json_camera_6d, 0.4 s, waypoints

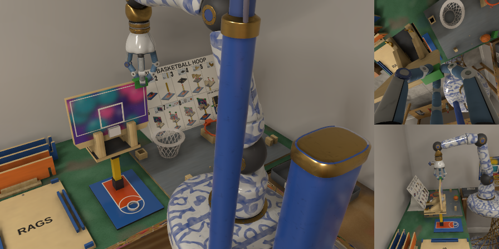R -137 -141 1084, -1 86 52, 91 22 -35, 19, tips 0 -17 146, 15 8 146, -17 10 146. Base. Camera 1657, 1 -85 -53
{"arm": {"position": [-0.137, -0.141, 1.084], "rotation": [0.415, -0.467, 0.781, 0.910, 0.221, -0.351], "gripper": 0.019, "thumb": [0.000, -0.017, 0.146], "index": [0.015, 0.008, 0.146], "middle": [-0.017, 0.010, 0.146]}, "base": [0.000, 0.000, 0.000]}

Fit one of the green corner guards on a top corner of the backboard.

{"arm": {"position": [-0.138, -0.141, 1.084], "rotation": [0.414, -0.467, 0.781, 0.910, 0.221, -0.351], "gripper": 0.025, "thumb": [0.000, -0.020, 0.147], "index": [0.018, 0.010, 0.146], "middle": [-0.020, 0.011, 0.146]}, "base": [0.000, 0.000, 0.000]}
